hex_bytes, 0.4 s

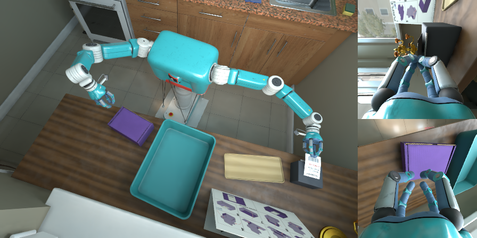R -362 801 454, 33 93 -17, 26 -27 -93, 20, tips 0 -17 123, 17 0 123, 0 17 123, -17 0 123. L 704 898 201, -29 2 -96, -68 71 21, 0, tips 0 7 123, 7 0 123, 0 -7 123, -7 0 123. Base. Camera 991, 1 91 41, 100 -1 0

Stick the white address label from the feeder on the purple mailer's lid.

800800800800800800D6D80080080080080080080080080080080080097E7897CB7DE7DC800FFF8008288128438008248007CB82F7CD800828800800800
